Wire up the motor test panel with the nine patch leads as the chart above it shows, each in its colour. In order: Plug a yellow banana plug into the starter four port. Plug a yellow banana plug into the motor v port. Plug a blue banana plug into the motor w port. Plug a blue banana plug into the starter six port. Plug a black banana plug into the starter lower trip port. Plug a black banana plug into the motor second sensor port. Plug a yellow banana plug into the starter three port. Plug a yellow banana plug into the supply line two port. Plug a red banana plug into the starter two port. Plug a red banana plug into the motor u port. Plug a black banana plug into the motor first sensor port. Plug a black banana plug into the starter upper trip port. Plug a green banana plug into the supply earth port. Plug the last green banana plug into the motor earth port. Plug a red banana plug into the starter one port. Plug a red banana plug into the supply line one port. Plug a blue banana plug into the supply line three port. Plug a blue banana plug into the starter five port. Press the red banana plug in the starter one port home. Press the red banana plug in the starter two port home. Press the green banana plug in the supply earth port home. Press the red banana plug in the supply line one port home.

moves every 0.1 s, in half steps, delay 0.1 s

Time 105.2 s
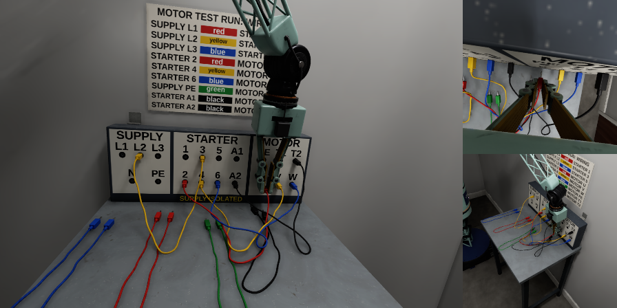C514 R529561410498599514599500512012e457401347

R499500513
R498500516
R498502516
R498500516
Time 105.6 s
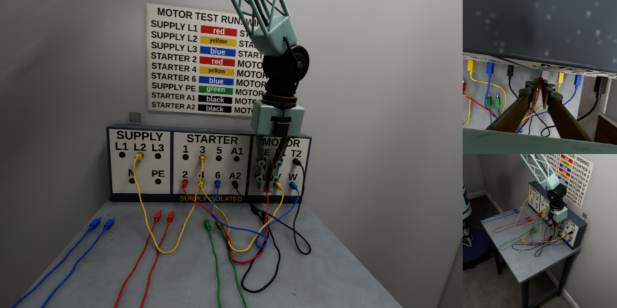C514 R528561413498599514599500512012e456402348

R499500518
R497500520
R497500520
R497500520
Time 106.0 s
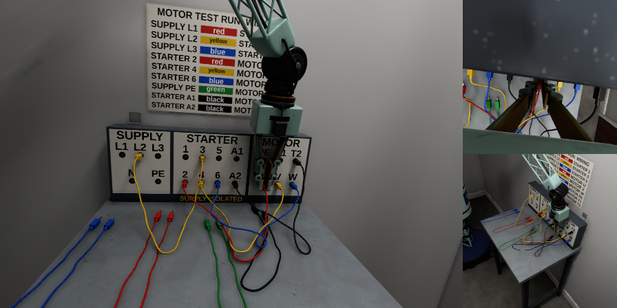C514 R528561416498599514599500512012e456403350

R498500516
R499500509
R501500502
R501500497
